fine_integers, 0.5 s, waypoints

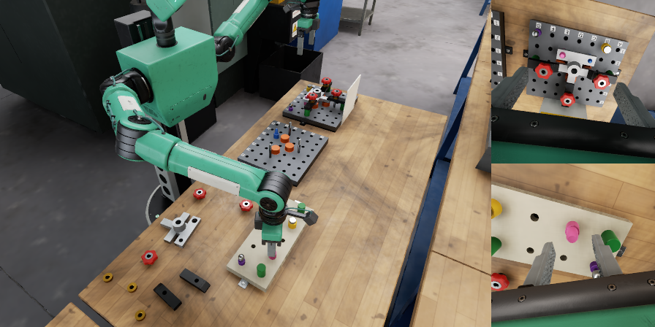R 788 -294 90, -1 0 -100, 56 -83 0, 48. L 386 453 286, 0 -1 -100, -18 98 0, 110. Base. Camera 1071 -683 824, -50 54 -67, 75 66 -4
78758,-29363,9027,-30022,-9126,67,4774,38644,45301,28579,2824,-31260,77,11000,0,0,0

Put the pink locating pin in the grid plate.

78826,-29172,7314,-30038,-9130,42,3474,38634,45317,28568,2824,-31257,82,11000,6,-19,1
